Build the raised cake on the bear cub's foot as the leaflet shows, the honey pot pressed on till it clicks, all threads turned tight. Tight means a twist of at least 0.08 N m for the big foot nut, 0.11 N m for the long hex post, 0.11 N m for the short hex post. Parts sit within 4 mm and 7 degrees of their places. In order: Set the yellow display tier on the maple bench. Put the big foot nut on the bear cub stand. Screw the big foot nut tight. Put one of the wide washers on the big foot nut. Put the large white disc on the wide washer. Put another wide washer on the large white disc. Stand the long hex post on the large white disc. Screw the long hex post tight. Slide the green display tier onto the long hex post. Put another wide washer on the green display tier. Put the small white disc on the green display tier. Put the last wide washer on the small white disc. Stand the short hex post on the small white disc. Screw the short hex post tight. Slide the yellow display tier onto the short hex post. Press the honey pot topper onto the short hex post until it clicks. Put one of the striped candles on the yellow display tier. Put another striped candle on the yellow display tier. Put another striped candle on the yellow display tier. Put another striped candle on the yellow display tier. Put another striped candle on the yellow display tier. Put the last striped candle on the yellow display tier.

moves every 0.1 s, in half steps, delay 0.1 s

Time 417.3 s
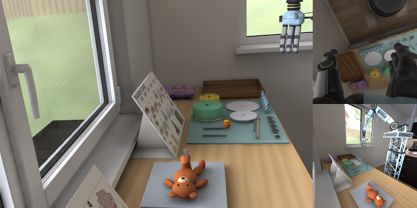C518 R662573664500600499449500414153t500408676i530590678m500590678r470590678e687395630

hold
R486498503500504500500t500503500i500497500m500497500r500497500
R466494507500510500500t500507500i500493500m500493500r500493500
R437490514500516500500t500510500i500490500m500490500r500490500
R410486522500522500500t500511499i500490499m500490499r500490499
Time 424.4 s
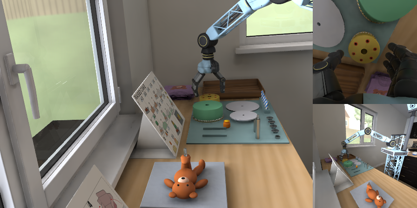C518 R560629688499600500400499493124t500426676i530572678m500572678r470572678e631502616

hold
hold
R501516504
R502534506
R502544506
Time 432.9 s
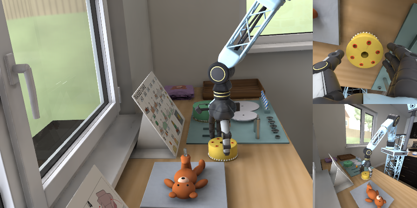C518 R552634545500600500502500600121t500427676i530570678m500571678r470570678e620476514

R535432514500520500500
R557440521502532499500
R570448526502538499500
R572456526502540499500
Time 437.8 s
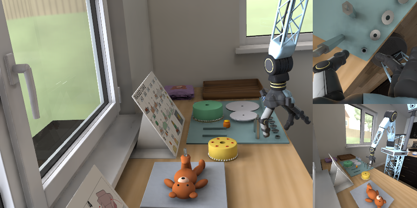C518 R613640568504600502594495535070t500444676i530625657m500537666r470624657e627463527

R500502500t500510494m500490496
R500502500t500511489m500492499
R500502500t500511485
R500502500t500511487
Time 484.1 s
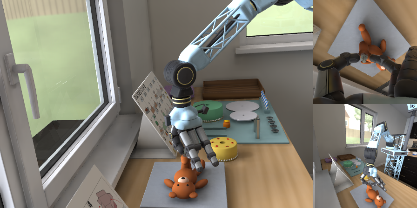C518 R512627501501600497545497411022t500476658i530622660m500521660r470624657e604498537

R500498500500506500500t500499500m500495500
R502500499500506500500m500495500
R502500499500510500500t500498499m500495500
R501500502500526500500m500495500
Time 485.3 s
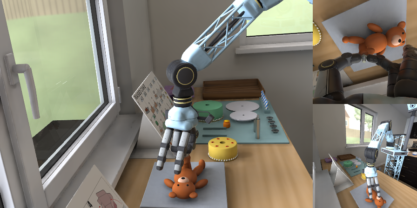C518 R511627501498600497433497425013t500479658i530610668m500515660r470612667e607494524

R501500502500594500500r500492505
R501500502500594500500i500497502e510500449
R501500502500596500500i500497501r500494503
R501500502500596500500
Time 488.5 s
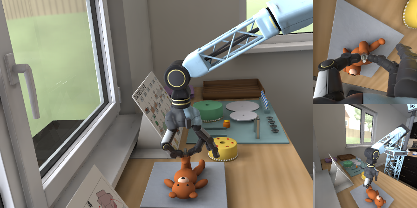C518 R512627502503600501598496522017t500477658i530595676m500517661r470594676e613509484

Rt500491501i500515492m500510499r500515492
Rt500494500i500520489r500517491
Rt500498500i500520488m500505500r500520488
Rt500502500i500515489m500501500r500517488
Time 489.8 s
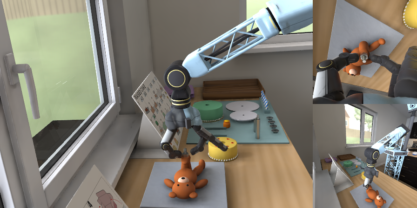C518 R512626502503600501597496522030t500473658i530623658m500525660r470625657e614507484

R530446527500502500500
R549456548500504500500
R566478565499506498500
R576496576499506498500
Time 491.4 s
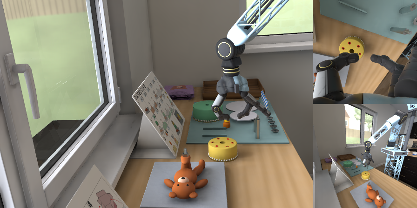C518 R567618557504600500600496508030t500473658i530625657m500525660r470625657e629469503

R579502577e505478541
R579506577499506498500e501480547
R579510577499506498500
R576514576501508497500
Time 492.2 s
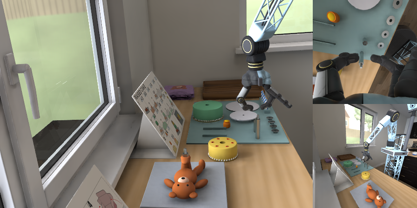C518 R599624588504600500600496499030t500473658i530625657m500525660r470625657e628463527

R574538574501506497500
R571540571502506499500
R568542566500506500500
R557544553500504500500e484524570
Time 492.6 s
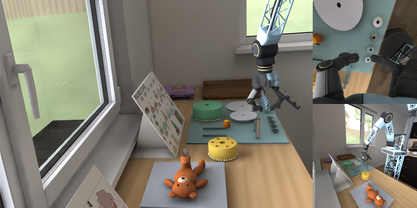C518 R614632603505600500600495495030t500473658i530625657m500525660r470625657e624466545

R531544531e483528550
R513534510e485522527
Re494508511
hold
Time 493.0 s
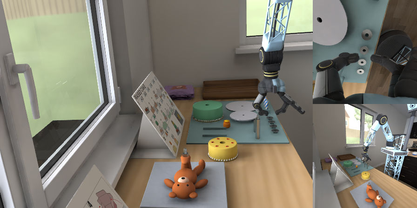C518 R620640609505600499600495494030t500473658i530625657m500525660r470625657e622470552

hold
hold
hold
hold
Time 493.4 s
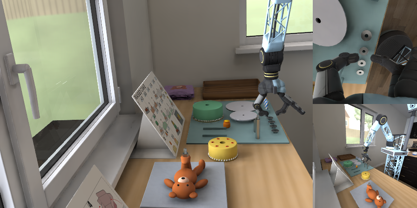C518 R620640609505600500600495493030t500473658i530625657m500525660r470625657e622470552

R499514498t500498500m500502500
R497530499t500494500m500506500
R499536498t500494500m500506500
R500532500
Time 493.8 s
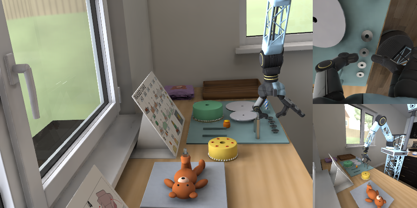C518 R620645609505600499600495493038t500469658i530625657m500529660r470625657e620473555

R500524500
R500516500
R500508500
hold
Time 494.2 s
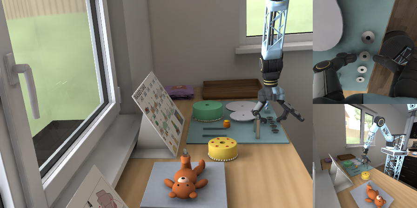C518 R620648608505600500600495493041t500467658i530625657m500531660r470625657e618475557

hold
hold
Rt500505500m500498500
Rt500508500m500495500
Rt500507500m500491500
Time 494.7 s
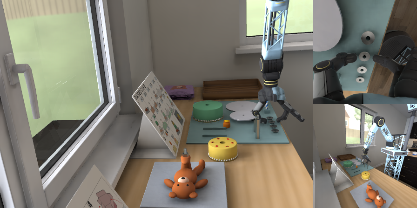C518 R620648609505600500600495493039t500469658i530625657m500531660r470625657e618475558

Rt500507500m500489500
Rt500502500m500495500
Rt500497500m500499500
Rt500498499i500498502m500497498r500499501
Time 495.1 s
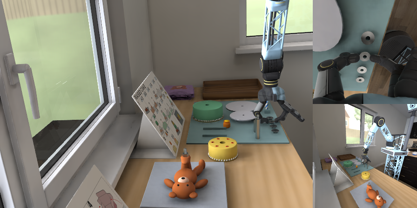C518 R620648609505600500600495493026t500474658i530625657m500523661r470625657e618475557

Rt500500498i500493506m500495497r500495504
R500500500m500496498r500491507
Rt500503499i500492506m500496499
Ri500492506r500492506
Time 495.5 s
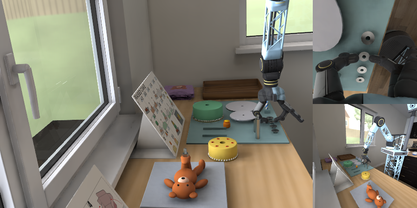C518 R620648609505600500600495493025t500473657i530619662m500520659r470618662e618475557

Rt500503500i500492506r500492506
Ri500492505m500497500r500492505
R500500500i500492505m500496499r500492505
R500492500i500492505r500493504
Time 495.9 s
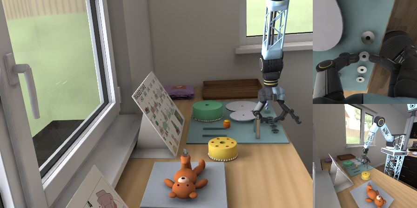C518 R620648609504600500600495493023t500474657i530609668m500520659r470609669e618475557

R500484500t500503499i500492505r500493504
R499470496500498500500t500503499m500496499r500494503
R493456492500494500500
R479444480500482500500
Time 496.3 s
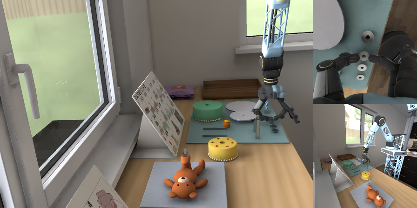C518 R620644608504600500600496494022t500474658i530601673m500519659r470601673e621471553

R466438468500470500500t500504499m500495498
R458442458500462500500
R456450457500460500500
R456458459500460500500
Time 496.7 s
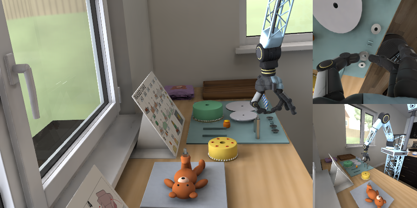C518 R613632601504600501599496516022t500475658i530601674m500519660r470600673e627463542

R456462459500460500500
R457466456500460500500
R457466456500460500500
R456470459500460500500
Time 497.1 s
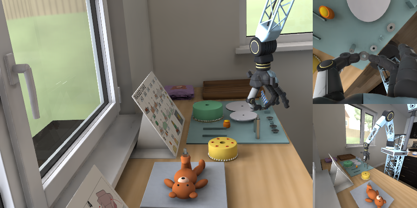C518 R604624593503600502590496544022t500475658i530601674m500519660r470600673e632458534

R456474459500462500500
R456482457500462500500
R457488456498462501500
R456492459498460501500
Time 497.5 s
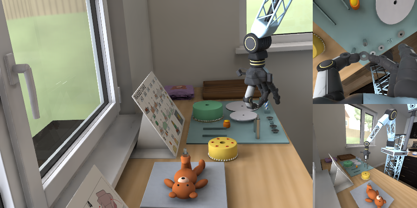C518 R595619584503600503574496567022t500475658i530601674m500519660r470600673e635456528

R457494461498460501500
R458494458500462500500
R458492458501462502500e501502480
R457492456499460503500
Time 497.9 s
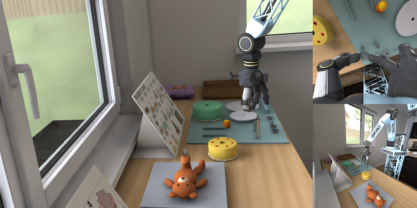C518 R586618575502600503552496585022t500475658i530601674m500519660r470600673e635456525

R456494459498460501500
R457494461498462501500
R456494457498462501500
R458492458500462500500
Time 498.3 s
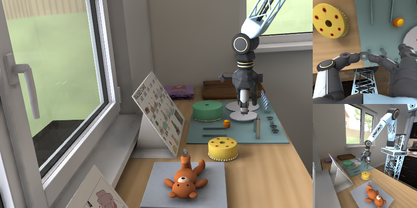C518 R577616567501600503526497597022t500475658i530601674m500519660r470600673e635456524

R458494458500460500500
R458494458498460501500
R457494461498462501500
R457492461499462503500
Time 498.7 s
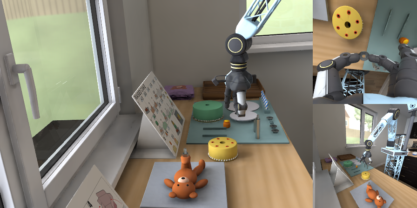C518 R568615558500600502497498600022t500475658i530601674m500519660r470600673e634457522

R457494456499460503500
R456492459500460500500
R456492459500462500500
R456494459500462500500
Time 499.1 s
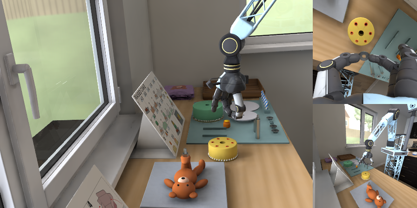C518 R559614549500600502469498595022t500475658i530601674m500519660r470600673e633459521

R458494458498460501500
R459494460498460501500
R458494458498462501500
R458492458500462500500
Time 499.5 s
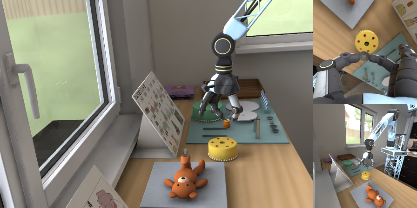C518 R550613541499600501443498582022t500475658i530601674m500519660r470600673e630461522

R456492459500460500500
R456494459500460500500
R457494461498462501500
R456492459498462501500
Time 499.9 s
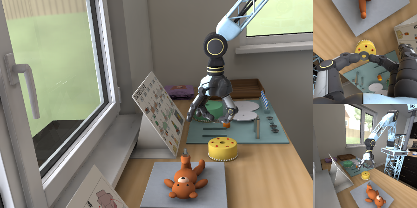C518 R541611532499600501422499563022t500475658i530601674m500519660r470600673e627465521

R456492459500462500500
R458494458500460500500
R458494458500460500500
R457492461498462501500
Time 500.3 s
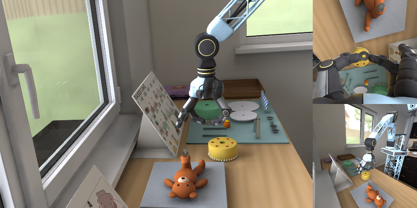C518 R532610523500600501408499538022t500475658i530601674m500519660r470600673e623469521

R458494458498462501500
R456494459501460502500e481528490
R459494460501460502500
R458492458500462500500
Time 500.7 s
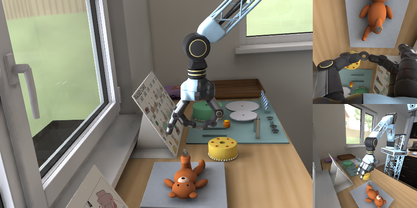C518 R523609515499600500401499511022t500475658i530601674m500519660r470600673e619475520

R456492459500462500500
R456496459500460500500
R459502460500462500500
R468516472498472501500
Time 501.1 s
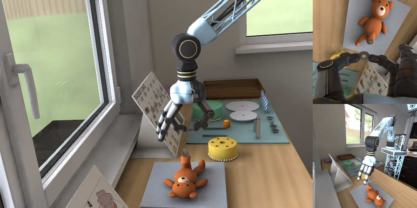C518 R515608506500600500402500482022t500475658i530601674m500519660r470600673e614483519

R479528480498482501500
R490522491
R497510497501496502500
R500500500
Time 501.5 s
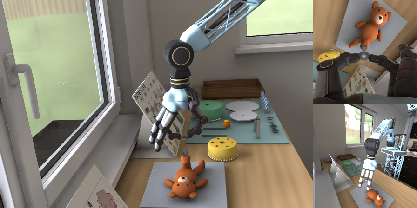C518 R511612502500600500404500471022t500475658i530601674m500519660r470600673e611487519

hold
hold
hold
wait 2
R502510499499500498500
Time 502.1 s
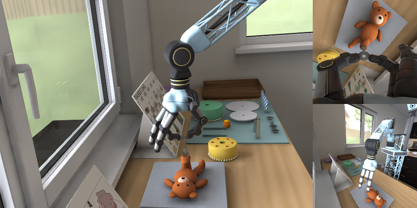C518 R511612502500600500404500470022t500475658i530601674m500519660r470600673e611487519

R502522499501500497500
R502530499
R502530499
R501526502
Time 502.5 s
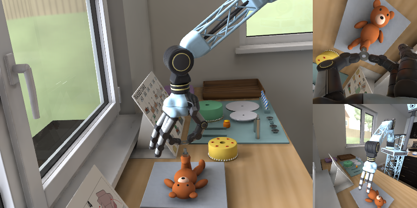C518 R511617502501600501404501470022t500475658i530601674m500519660r470600673e610490518

R501524502
R500518500
R502516499
R500516500500500500500
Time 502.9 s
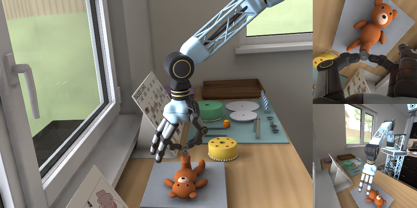C518 R511621502501600501404501470022t500475658i530601674m500519660r470600673e609493518

R501520502
R500518500
R500514500
R500508500
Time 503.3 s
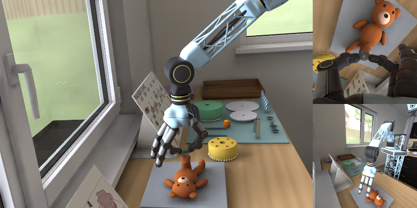C518 R511625502501600501404501470022t500475658i530601674m500519660r470600673e607495518

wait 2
Rt500502499m500496499
Rt500501500m500499500
Rt500499500m500501500
hold
Rt500498500m500502500
Rt500498500
Rt500496500m500504500
Rt500493500i500508495m500508500r500508496
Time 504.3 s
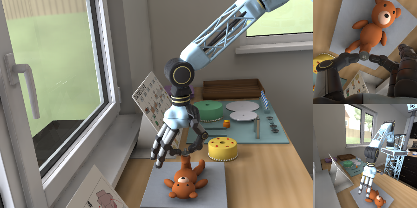C518 R511626502501600501404501470025t500473658i530601674m500521660r470600673e607495518

Ri500516490m500509500r500515491
Rt500496500i500516489r500516490
Ri500515489r500515489
Ri500510492r500511491
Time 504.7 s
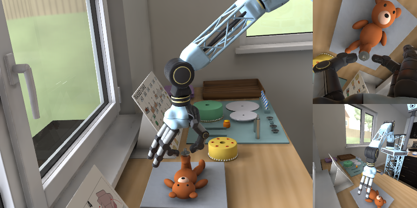C518 R511626502501600501404501470040t500467658i530615665m500530660r470614665e607495518

Ri500507494r500508494
Ri500504497
Ri500502498r500502498
hold
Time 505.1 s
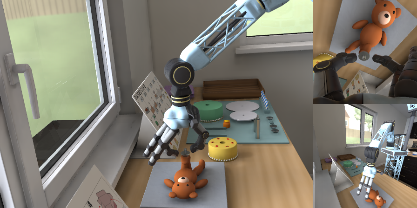C518 R511626502501600501404501470041t500467658i530624657m500531660r470624657e607495518

hold
R503478501i500502498
R505456507500502500500i500503497
R518432525500506500500i500503497
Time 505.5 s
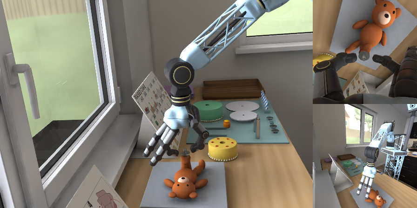C518 R511623502501600501404501471041t500467658i530620661m500531660r470624657e609492519

R533428545499512498500
R548446569501516497500i500503497
R560476584500520496500i500503497
R565498591500524496500i500503497
